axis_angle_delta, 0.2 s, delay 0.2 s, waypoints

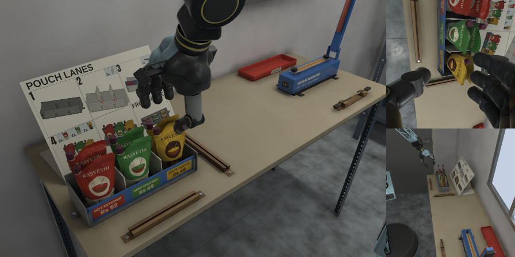R 597 217 299, 41 -9 -91, 89 -19 42, 59, tips 0 -42 176, 30 40 178, 0 40 178, -30 40 178. Base. Camera 197 632 642, 52 -64 -56, -78 -63 0

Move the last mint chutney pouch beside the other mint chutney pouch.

done
